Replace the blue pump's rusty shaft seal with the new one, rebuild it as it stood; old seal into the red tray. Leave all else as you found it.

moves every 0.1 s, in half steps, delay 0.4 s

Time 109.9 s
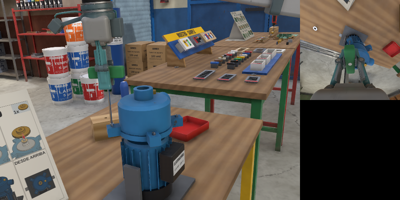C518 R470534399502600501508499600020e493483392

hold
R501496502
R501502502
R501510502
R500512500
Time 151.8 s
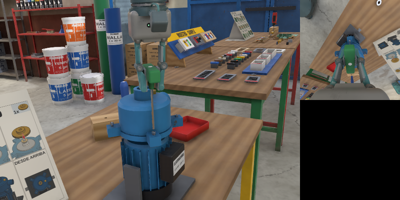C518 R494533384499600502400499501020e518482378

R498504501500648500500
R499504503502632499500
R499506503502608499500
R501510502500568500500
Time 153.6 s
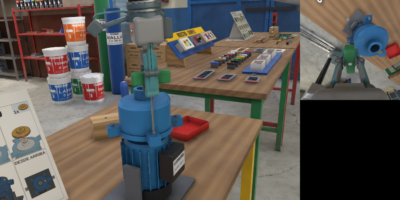C518 R494535385502600502463499593020e516484378

R502502499500348500500
R502502499500348500500
R501502502500346500500
R501504502499346498500
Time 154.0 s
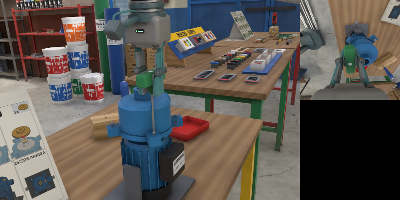C518 R494535384500600503405499533020e518484377

R501502502499348498500
R501502502500348500500
R501504502500348500500
R501504502500348500500
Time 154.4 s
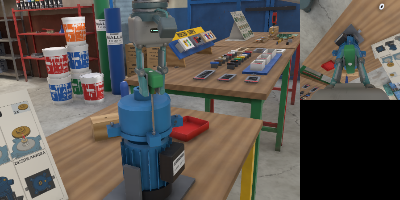C518 R495535384497600502415499447020e520484378

R499504503500348500500
R499502503500348500500
R498504501500348500500
R498504501500348500500
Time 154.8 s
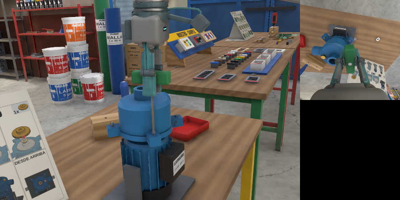C518 R495535385497600499487499401020e520484380

R498504501500348500500
R498504501500348500500
R498504501500350500500
R497504499500350500500
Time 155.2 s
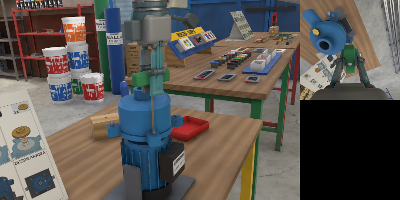C518 R495535385499600498569499427020e519484381

R497504499500348500500
R497502499500350500500
R497502499500362500500
R497502499500382500500
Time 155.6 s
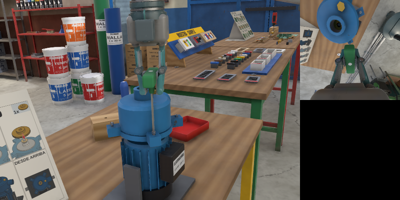C518 R494535385501600498600499506020e517484381

R497492499500422500500
R500484500500466500500
R500482500500526500500
R501488502500576500500
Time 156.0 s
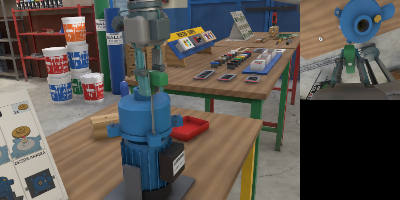C518 R494535385503600500562499579020e516484380

R501496502500614500500
R501500502500634500500
R503498501500644500500
R503498501500648500500
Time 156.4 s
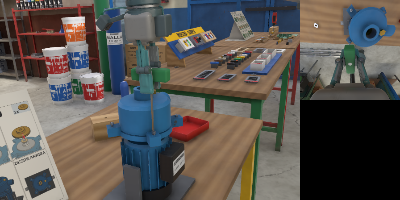C518 R494533385503600500551499586020e516482380

R503500501500650500500
R503500501500650500500
R502500499500650500500
R502500499500650500500
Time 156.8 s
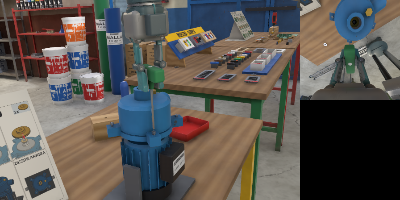C518 R494533385502600498597499526020e517482381

R501500497500650500500
R501500497500652500500
R501498497500652500500
R501498497500650500500
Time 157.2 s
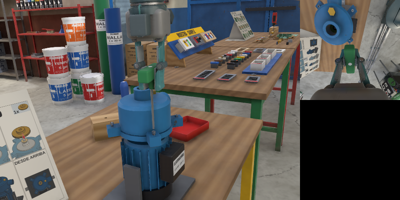C518 R494533385500600497582499442020e519482381

R501500497500650500500
R499500498500650500500
R499500498500650500500
R499500498500650500500
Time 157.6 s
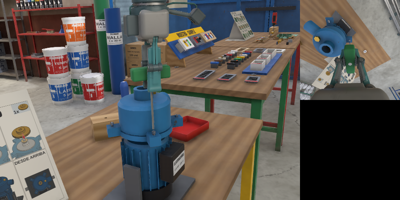C518 R495533385498600499507499400020e520482380

R499500498500650500500
R497500499500652500500
R497500499500652500500
R497498499500650500500
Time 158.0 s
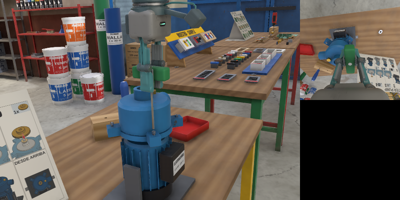C518 R494533384498600501427499431020e520482378

R498498501500650500500
R498500501500650500500
R499502503500650500500
R499504503500648500500
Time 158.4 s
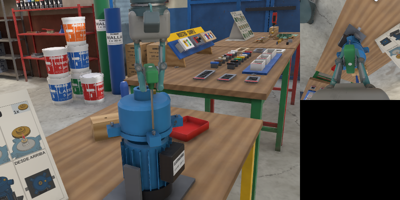C518 R494533384499600503401499513020e518482377

R499504503500632500500
R498506501500608500500
R500510500500568500500
R500514500500534500500
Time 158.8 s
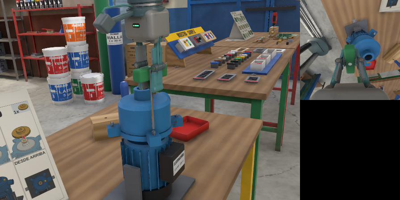C518 R494533385502600502447499585020e517482378

hold
hold
hold
hold
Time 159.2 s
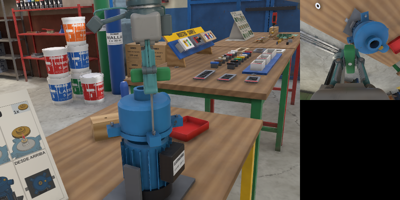C518 R494534385503600501502499600020e516483379

R500502500
R500496500
hold
hold
R501504502
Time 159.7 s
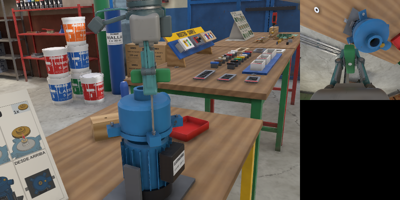C518 R494534385502600501505499600020e516483379

R501510502
R500510500
R500506500500502500500
hold
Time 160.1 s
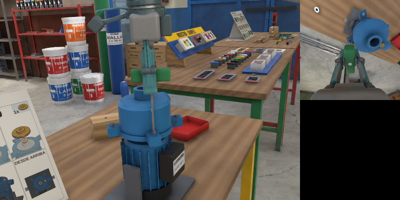C518 R494534385502600501504499600020e516483379

hold
hold
R499504498500466500500
R499504498500428500500
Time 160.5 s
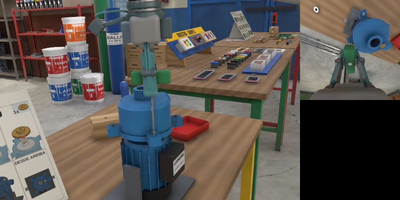C518 R494535385502600501505499600020e516484379

R499502498500390500500
R501502497500368500500
R501502497500356500500
R501502497500350500500
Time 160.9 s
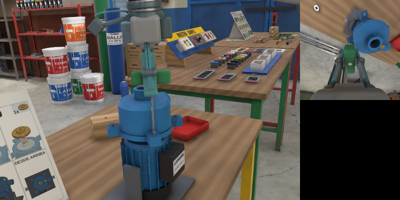C518 R494535385502600501489499599020e516484379

R501502497500348500500
R502502499500348500500
R502502499500348500500
R502502499500350500500
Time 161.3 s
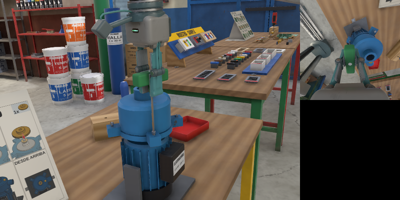C518 R494535384501600503421499561020e517484378

R503502501500350500500
R501502502500350500500
R501502502499348498500
R501502502499348498500
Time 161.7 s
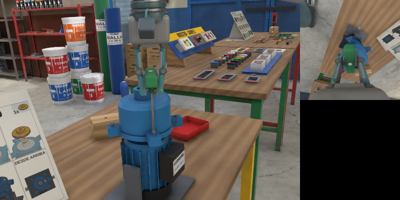C518 R494535384498600503403499477020e519484377

R501502502500350500500
R501502502500350500500
R501502502500350500500
R499502503500350500500
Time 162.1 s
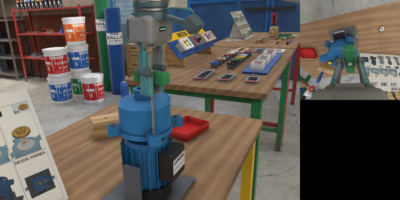C518 R495535385497600500456499410020e520484379

R499502503500350500500
R498502501500350500500
R498502501500348500500
R498502501500348500500
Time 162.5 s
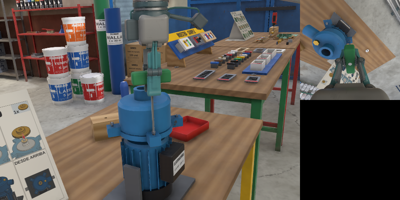C518 R495535385498600498541499409020e520484380

R498502501500350500500
R497504499500350500500
R497502499500350500500
R497502499500352500500
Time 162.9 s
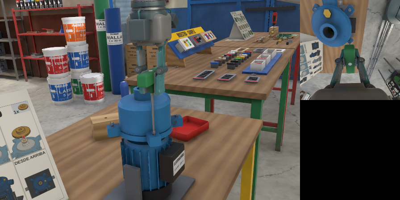C518 R494535385500600497597499474020e518484381

R497502499500364500500
R497502499500384500500
R499492498500422500500
R500484500500466500500
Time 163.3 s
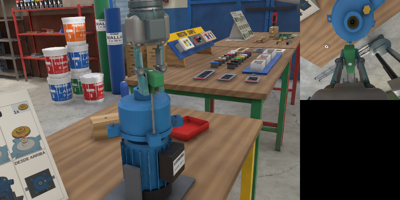C518 R494535385502600499582499558020e516484380

R500482500500520500500
R501486502500566500500
R501494502500606500500
R501496502500630500500
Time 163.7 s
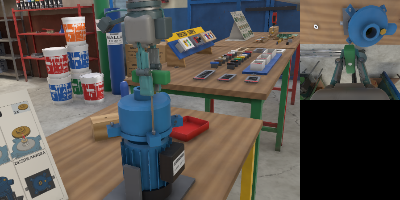C518 R494534385503600500542499591020e516483379

R503496501500642500500
R503496501500648500500
R503496501500650500500
R502496499500650500500
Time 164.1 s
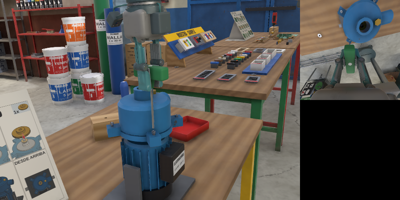C518 R494532385503600499581499559020e516481380

R502496499500650500500
R502496499500650500500
R502496499500650500500
R501496497500650500500
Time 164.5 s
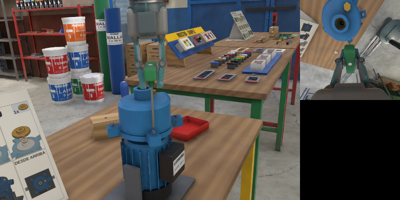C518 R494532385500600497597499476020e518481381

R501496497500650500500
R501496497500650500500
R499496498500650500500
R499496498500652500500
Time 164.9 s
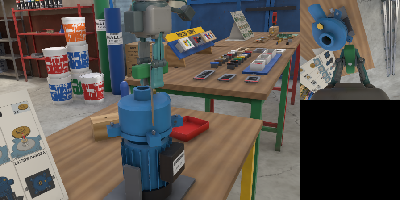C518 R495531385498600498543499410020e519480380

R499496498500652500500
R499496498500650500500
R499496498500650500500
R497496499500650500500
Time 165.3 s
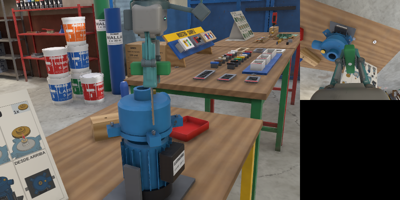C518 R495531385497600500458499409020e520480379

R497496499500650500500
R497496499500650500500
R497496499500650500500
R498496501500652500500
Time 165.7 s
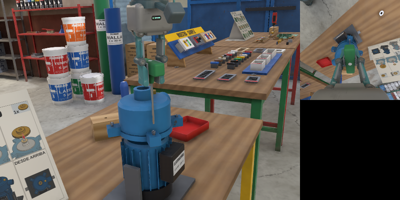C518 R494530384499600502403499475020e519479378

R498496501500652500500
R499496503500648500500
R499496503500636500500
R499498503500616500500
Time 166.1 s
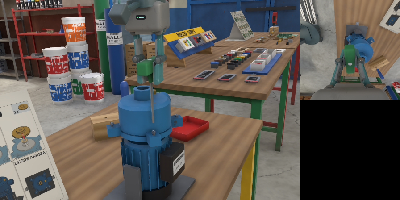C518 R494529384501600503419499559020e517479378

R501498502500578500500
hold
hold
R500500500
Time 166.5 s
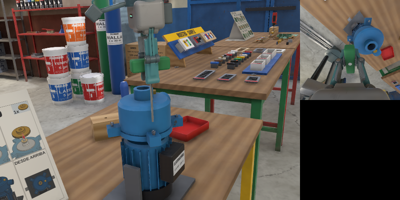C518 R494529385502600501487499599020e516478379

hold
hold
R500510500502478499500
R499518498502456499500
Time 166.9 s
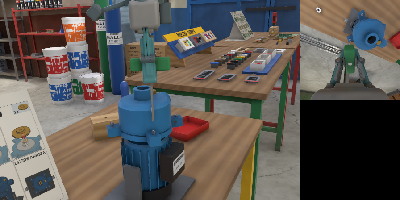C518 R494529385503600501505499600020e516478379

R499526498500442500500
R501524497500444500500
R502518499500460500500
R500512500
R500512500
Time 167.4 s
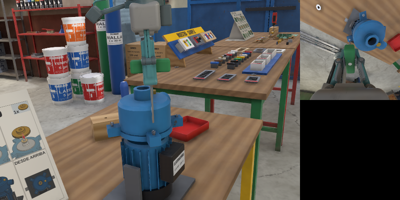C518 R494531385503600502490499599020e516480378

R500512500
R500510500
hold
hold
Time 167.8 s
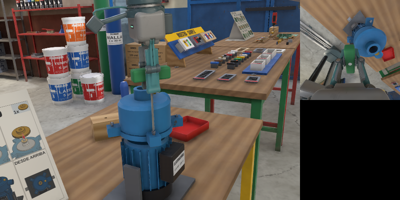C518 R494534385502600502468499595020e516483378

R500506500500468500500
R500508500500434500500
R502510499500398500500
R502510499500376500500
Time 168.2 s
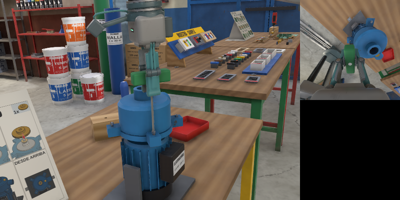C518 R494535385502600502468499595020e516484378

R502510499500364500500
R500510500499360498500
R500510500499358498500
R500510500500358500500
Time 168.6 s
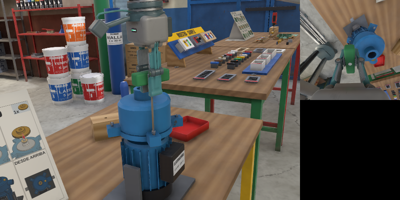C518 R494535384501600503434499575020e517484378

R502510499500358500500
R500510500500358500500
R500510500500358500500
R501510502500358500500
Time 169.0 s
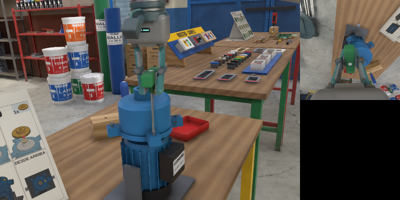C518 R494535384499600503400499503020e519484378

R501510502500358500500
R499510503500358500500
R498510501500358500500
R498510501500358500500
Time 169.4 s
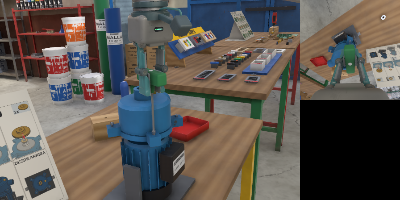C518 R495535384497600501430499429020e520484378

R498510501500358500500
R499510503500358500500
R498510501499358498500
R498510501499358498500
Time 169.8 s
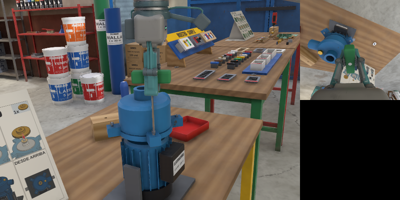C518 R495535385497600499505499400020e520484380

R498510501500358500500
R498510501500358500500
R498510501500358500500
R497510499499358498500
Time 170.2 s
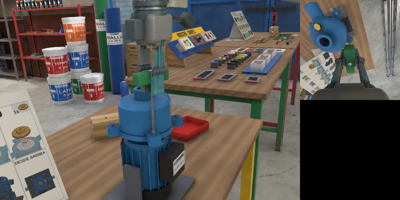C518 R495535385499600497577499436020e518484381

R497510499499358498500
R497510499499360498500
R497510499500372500500
R499508498500390500500
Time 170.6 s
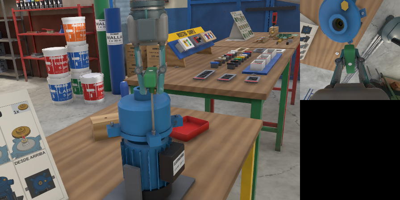C518 R494535385501600498599499513020e517484381

R500500500500428500500
R500492500
R500484500499486498500
R500480500500502500500
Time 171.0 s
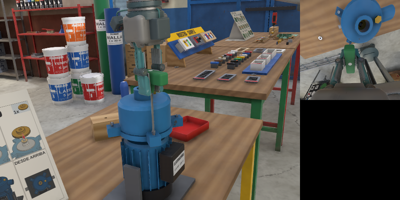C518 R494535385503600500561499579020e516484380

R500486500500532500500
R501494502500570500500
R501498502500606500500
R501498502500630500500
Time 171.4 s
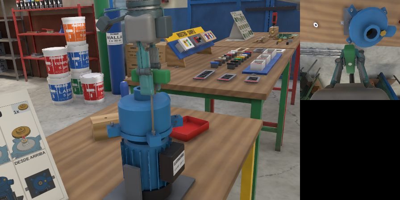C518 R494533385503600500541499591020e516482379

R501500502500642500500
R503500501500648500500
R503500501500650500500
R502500499500648500500
